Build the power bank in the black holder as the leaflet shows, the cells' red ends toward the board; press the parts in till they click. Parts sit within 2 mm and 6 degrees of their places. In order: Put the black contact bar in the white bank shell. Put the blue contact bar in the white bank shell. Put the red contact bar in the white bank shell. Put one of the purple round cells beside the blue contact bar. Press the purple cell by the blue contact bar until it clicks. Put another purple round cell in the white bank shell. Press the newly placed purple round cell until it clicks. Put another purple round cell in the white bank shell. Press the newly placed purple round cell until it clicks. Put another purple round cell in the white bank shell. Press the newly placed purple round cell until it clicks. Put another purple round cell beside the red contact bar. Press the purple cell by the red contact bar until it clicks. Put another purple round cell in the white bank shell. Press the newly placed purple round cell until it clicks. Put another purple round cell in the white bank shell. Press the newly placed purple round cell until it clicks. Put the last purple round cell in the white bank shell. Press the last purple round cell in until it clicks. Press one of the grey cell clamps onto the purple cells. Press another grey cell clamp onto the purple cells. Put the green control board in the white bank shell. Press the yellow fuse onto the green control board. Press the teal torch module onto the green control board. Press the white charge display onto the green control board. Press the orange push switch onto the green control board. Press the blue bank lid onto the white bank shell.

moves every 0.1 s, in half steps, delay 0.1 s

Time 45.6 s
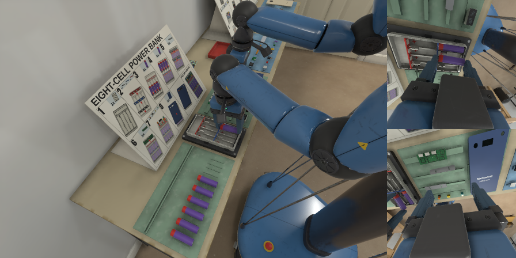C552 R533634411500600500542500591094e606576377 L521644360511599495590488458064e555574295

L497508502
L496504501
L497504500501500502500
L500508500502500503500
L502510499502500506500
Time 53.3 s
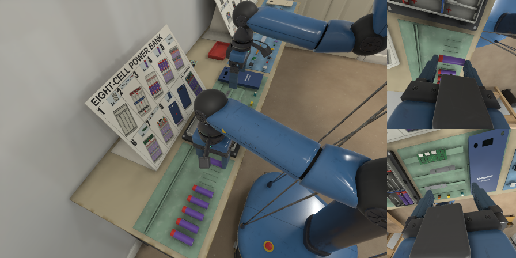C552 R533634411500600500542500591094e606576377 L507642330503600498591496458064e564576278

L539498584498500491500
L533502574498500494500
L529506559499500496500
L521506542501500494500
L514506530
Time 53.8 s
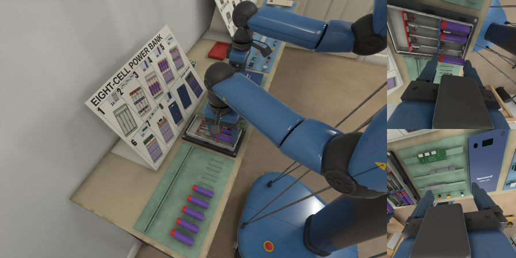C552 R533634411500600500542500591094e606576377 L517642351509599495590489458064e557575289

L508506517
L502506506
hold
hold
hold
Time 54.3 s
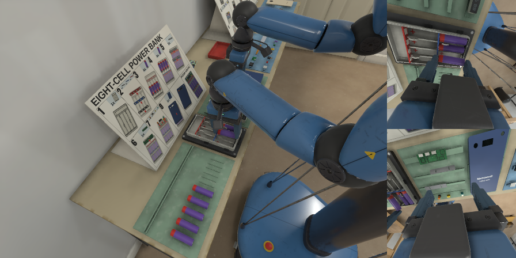C552 R533634411500600500542500591094e606576377 L518644355511599495590488458064e556574292

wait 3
L500502500
L499506498
L499508498
L497506500
L497504502
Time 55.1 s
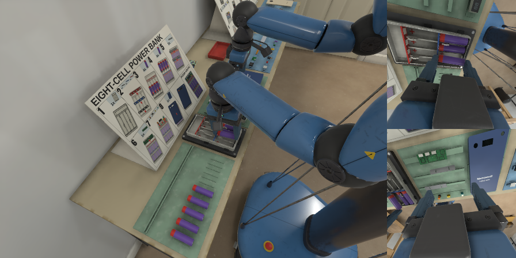C552 R533634411500600500542500591094e606576377 L518645355511599495590488458064e556574292

L498506501501500502500
L500508500501500504500
L502510499502500506500
L502510499506500511500
L502508499506500513500
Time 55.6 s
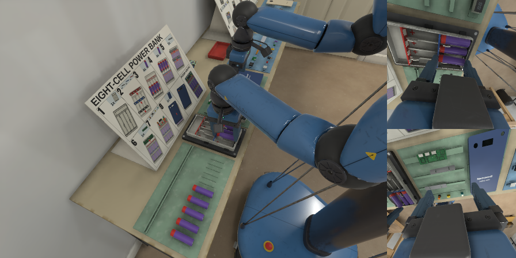C552 R533634411500600500542500591094e606576377 L518648355507600497590492458064e556575292

L502508499506500513500
hold
hold
L500500500500500500514
L500500500500500500505
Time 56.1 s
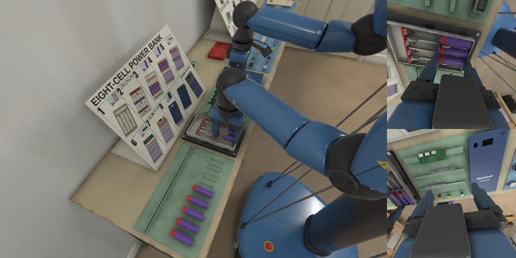C552 R533634411500600500542500591094e606576377 L518649355500600500590500457064e559575288

hold
hold
hold
hold
hold
L500498500
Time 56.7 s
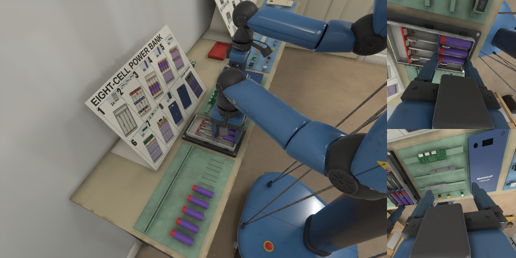C552 R533634411500600500542500591094e606576377 L518649355500600500590500457069e559575288

L500494500
L494494502
L483496508
L482502509
L491506505
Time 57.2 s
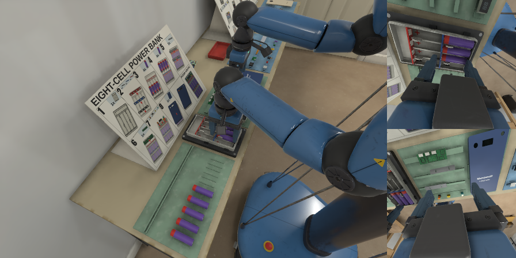C552 R533634411500600500542500591094e606576377 L516648356500600500590500457069e558575289

L498508501
L500506500
hold
hold
hold
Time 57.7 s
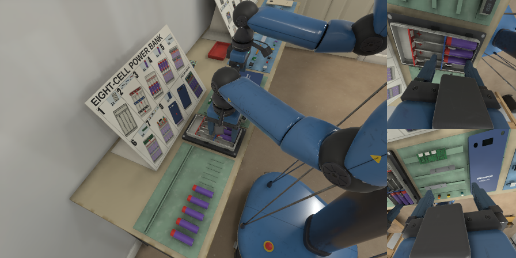C552 R533633411500600500542500591094e606576377 L515649357500600500590500457069e557575291

L499496498
L499486496
L494480487
L490480472
L485482458
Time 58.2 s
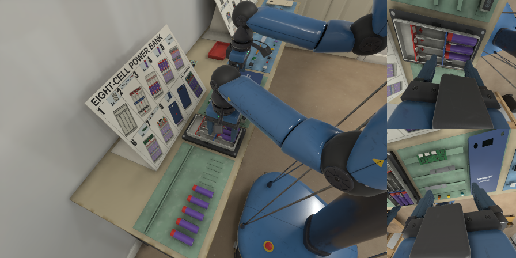C552 R533634411500600500542500591094e606576377 L514646355500600500590500457069e558575289

L481484446500500500506
L474492431
L468500421
L467502416
L467502416
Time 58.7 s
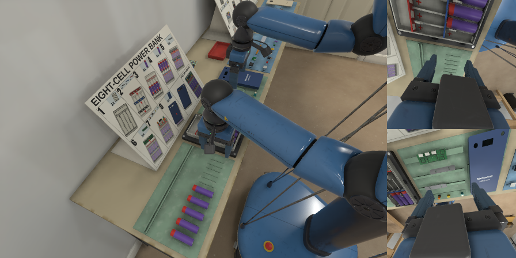C552 R533634411500600500542500591094e606576377 L507644337500600500590500457075e562576281

L469504415
L468504418
L471508428
L477512442
L484512457
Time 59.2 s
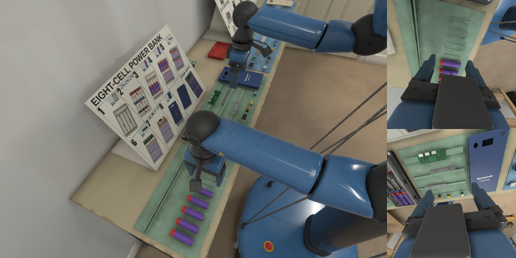C552 R533634411500600500542500591094e606576377 L499645315500600501590500457075e568576276

L489512470
L493510485
L496508495
hold
L500502500
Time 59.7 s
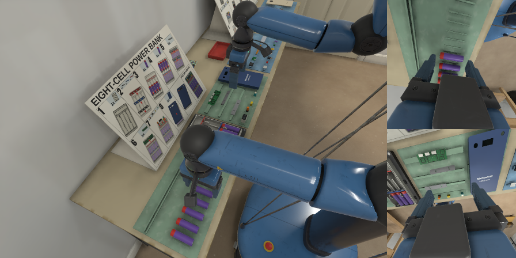C552 R533634411500600500542500591094e606576377 L497648310500600500590500457075e568576276

hold
hold
L502512499500498500500
L502522499
L500520500
L500514500
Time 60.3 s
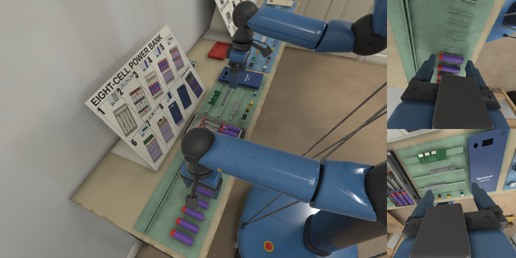C552 R533634411500600500542500591094e606576377 L497651310500600500591500458075e568576276

hold
hold
L500500500500500500460
L502500499500500500460
L500500500500500500460
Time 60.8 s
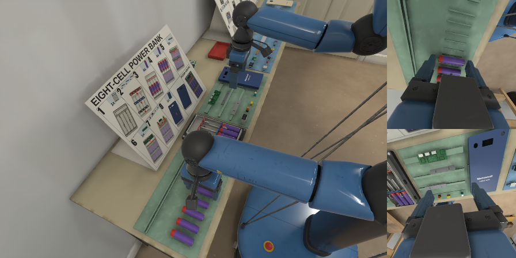C552 R533634411500600500542500591094e606576377 L497653310500600500591500458075e567576276

hold
L500500500500500500460
L500500500500500500490
L500500500500500500490
L500500500500500500490
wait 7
L500484500
L502468503
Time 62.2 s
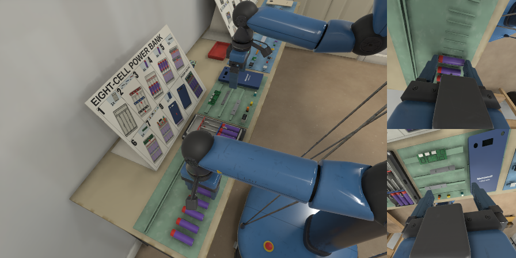C552 R533634411500600500542500591094e606576377 L497653310500600500591500458064e567576276

L508464514
L515468529499500498500
L522468547499500496500
L527470560498500494500
L534480575497502492500
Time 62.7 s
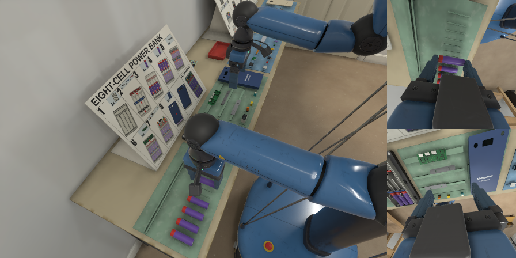C552 R533634411500600500542500591094e606576377 L500644316501600499591499458064e568576276

L540492586497502492500
L542498592498500491500
L543500591498500491500
L536502578499500493500
L530506563499500496500
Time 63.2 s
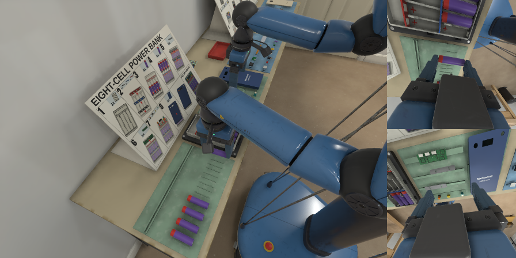C552 R533634411500600500542500591094e606576377 L511641339508600496590491458064e560576283

L522506547499500496500
L515506532
L508506517500500497500
L502506506
hold
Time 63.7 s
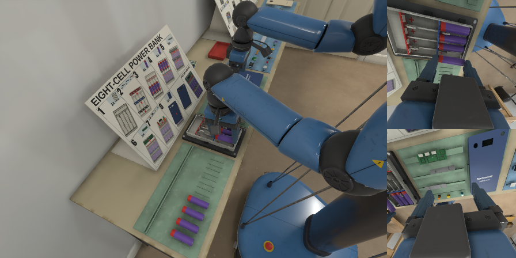C552 R533634411500600500542500591094e606576377 L516643351511599495590488458064e557575289

hold
hold
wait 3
L500502500
L500506500
L500508500
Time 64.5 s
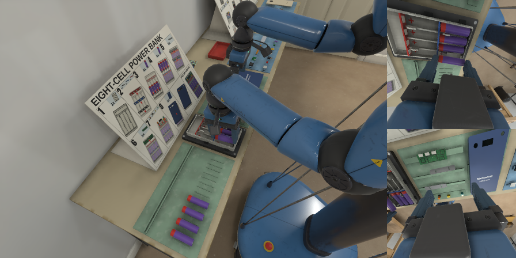C552 R533634411500600500542500591094e606576377 L516644351511599495590488458064e556575290

L497508500
L496504501
L497504502501500502500
L498508501502500503500
L502510499503500508500
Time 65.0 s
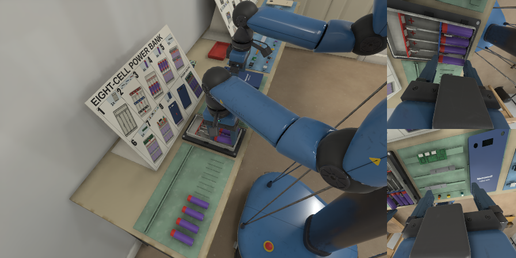C552 R533634411500600500542500591094e606576377 L516646351511599495590488458064e556575290

L503510498504500512500
L502508499506500513500
L503508500507500512500
hold
hold
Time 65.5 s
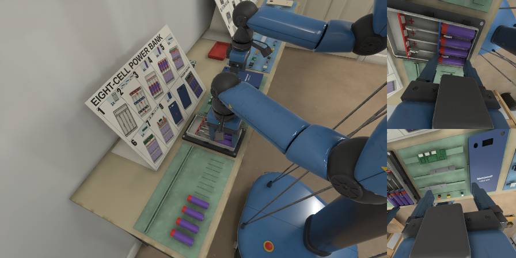C552 R533634411500600500542500591094e606576377 L516649351501600500590499457064e560576286

hold
L500500500500500500514
L500500500500500500505
hold
hold
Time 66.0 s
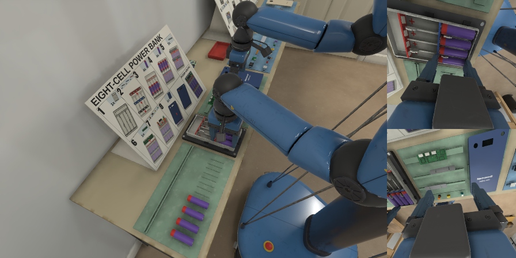C552 R533634411500600500542500591094e606576377 L516649351500600500591500457064e560576285

hold
hold
hold
L500496500
L499494498
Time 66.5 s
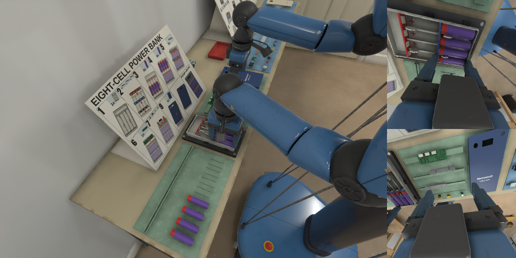C552 R533634411500600500542500591094e606576377 L516649351500600500591500457069e560576285

L490494503
L482498509
L483504508
L492508503
L500508500
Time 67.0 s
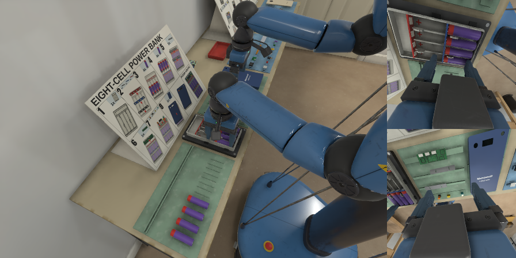C552 R533634411500600500542500591094e606576377 L513649352501600500591500458069e558575287

hold
hold
hold
L500506500
hold
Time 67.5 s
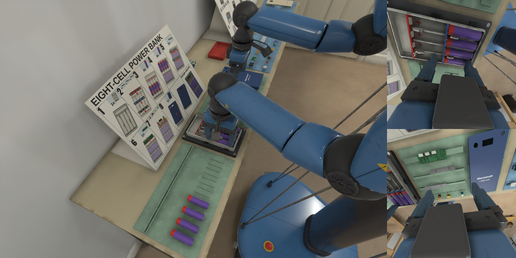C552 R533634411500600500542500591094e606576377 L513649352501600500591499458069e558575288

L502504499
L500496500
L500486497
L496480488
L490482472
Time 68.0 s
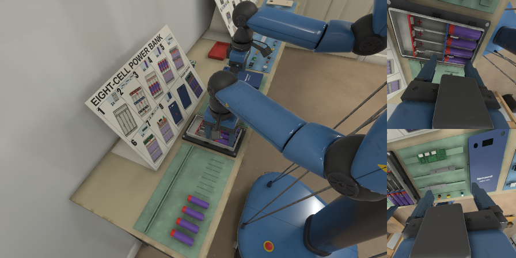C552 R533634411500600500542500591094e606576377 L513647352501600500590500457069e558575287

L484482457
L478482443500500500506
L473490427
L467500416
L465504410
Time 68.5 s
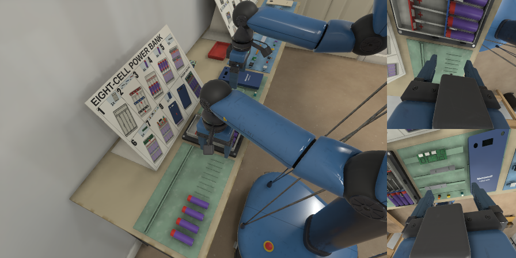C552 R533634411500600500542500591094e606576377 L507643336501600501590500457069e562576281

L464502409
L464502409
L465504410
L470508424
L476512437
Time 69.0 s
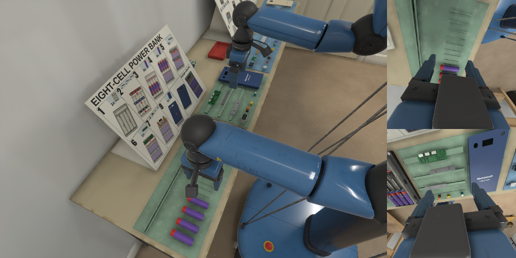C552 R533634411500600500542500591094e606576377 L497644312501600501590499457075e568576276

L480512452
L486512466498498501500
L491510482
L498508494
L500506500
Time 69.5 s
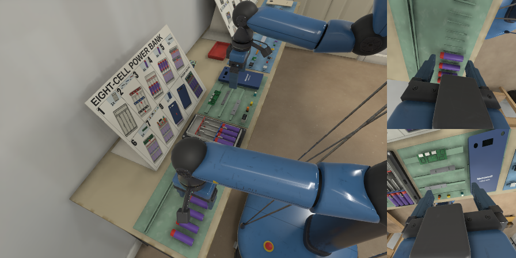C552 R533634411500600500542500591094e606576377 L493648302500600500591500458075e568576277

hold
hold
hold
L502510499
L503520498
L502520499
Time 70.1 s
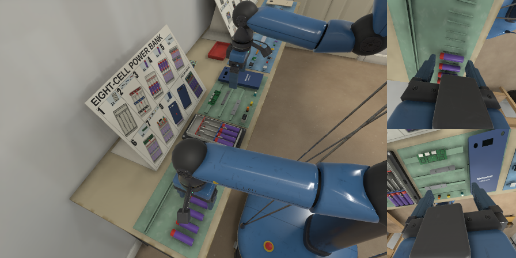C552 R533634411500600500542500591094e606576377 L493649302500600500591500458075e568576277

L500516500
hold
hold
hold
L502500499500500500460
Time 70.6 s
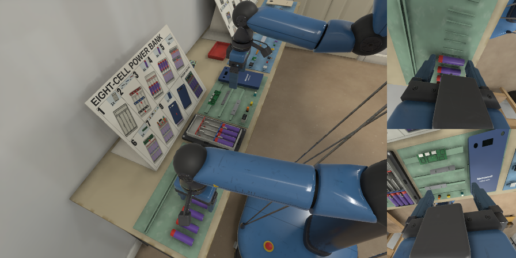C552 R533634411500600500542500591094e606576377 L493653302500600500591500458075e567576277

L502500499500500500460
L500500500500500500460
hold
L500500500500500500490
L500500500500500500490
L500500500500500500490
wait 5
L500484500
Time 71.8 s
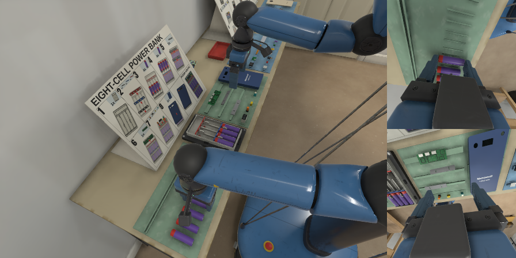C552 R533634411500600500542500591094e606576377 L493653302500600500591500458064e567576277

L501468502
L504464518
L507468535501500502500
L509468554
L513468568502500503500
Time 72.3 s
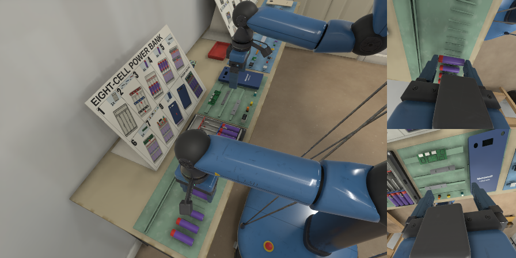C552 R533634411500600500542500591094e606576377 L495645307499600500591501458064e568576276

L515480587502500506500
L518494600
L520498606502502503500
L520498609504502505500
L520500609504500505500
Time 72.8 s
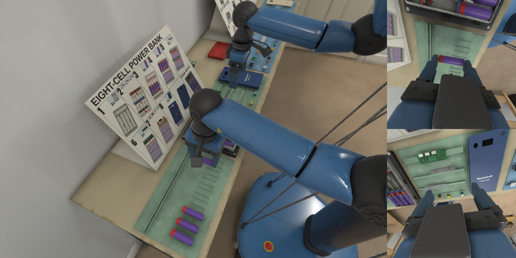C552 R533634411500600500542500591094e606576377 L500641333495600501590505458064e563576279

L522500608505500503500
L522498608505500503500
L519498605504500505500
L516502592
L513506574502500503500
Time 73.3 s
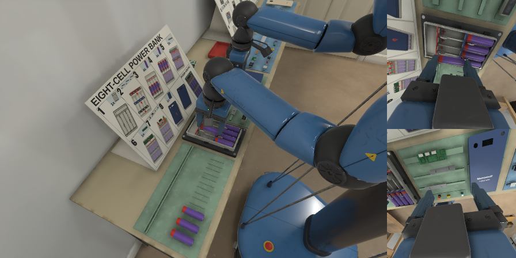C552 R533634411500600500542500591094e606576377 L505641362490599504590510458064e555575292

L511506555
L508506539
L504506518501502502500
L501506504
hold
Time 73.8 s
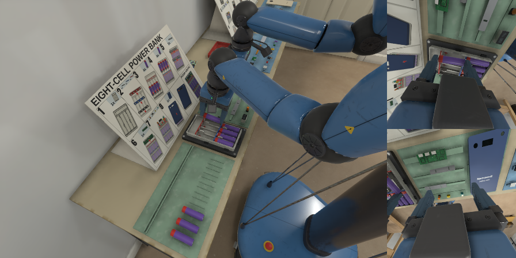C552 R533634411500600500542500591094e606576377 L507643373489599505590512457064e552572301

hold
hold
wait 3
L500502500
L500506500
L501508502
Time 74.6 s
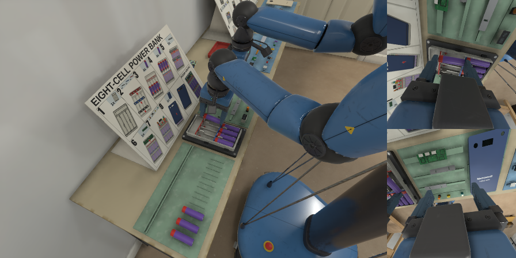C552 R533634411500600500542500591094e606576377 L507644373489599505590512457064e552572301

L503508500
L504504499
L503504498500500497500
L502508499499500496500
L500510500497498492500
